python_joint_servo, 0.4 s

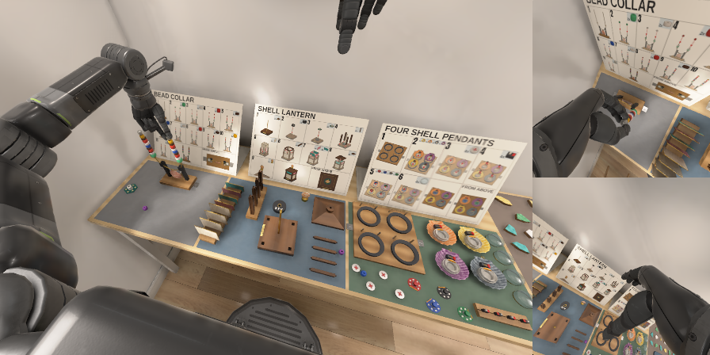R joints 128 14 -78 83 -91 102 -112, 437 -1 578, 0 0 -100, 100 0 0, 96, tips 15 -12 123, 21 106 124, 4 106 125, -13 107 122, -28 104 102. L joints 85 61 -75 69 78 -96 65, 496 472 257, -26 -43 -86, -44 -74 51, 8, tips 16 -34 124, 23 -57 125, 6 -58 124, -10 -40 60, -21 -40 54. Torso joints 349. Base. Head 15 49. Camera 72 22 657, 63 17 -76, 25 -97 0
right.servo_j([2.234, 0.251, -1.370, 1.444, -1.587, 1.775, -1.950])
right.gripper.move(0.096)
right.move_thumb(0.015, -0.012, 0.123)
right.move_index(0.021, 0.106, 0.124)
right.move_middle(0.004, 0.106, 0.125)
right.move_ring(-0.013, 0.107, 0.122)
right.move_little(-0.028, 0.104, 0.102)
left.servo_j([1.476, 1.069, -1.301, 1.204, 1.353, -1.671, 1.135])
left.gripper.move(0.008)
left.move_thumb(0.016, -0.034, 0.124)
left.move_index(0.023, -0.057, 0.125)
left.move_middle(0.006, -0.058, 0.124)
left.move_ring(-0.010, -0.040, 0.060)
left.move_little(-0.021, -0.040, 0.054)
torso.move(0.349)
base.move(0.000, 0.000, 0.000)
head.move(0.258, 0.856)

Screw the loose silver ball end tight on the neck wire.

right.servo_j([2.235, 0.249, -1.370, 1.441, -1.587, 1.775, -1.951])
left.servo_j([1.494, 1.016, -1.317, 1.117, 1.429, -1.597, 0.188])
left.gripper.move(0.000)
left.move_thumb(0.015, -0.044, 0.121)
left.move_index(0.023, -0.054, 0.124)
left.move_middle(0.006, -0.054, 0.123)
left.move_ring(-0.010, -0.041, 0.057)
left.move_little(-0.021, -0.041, 0.051)
head.move(0.257, 0.855)
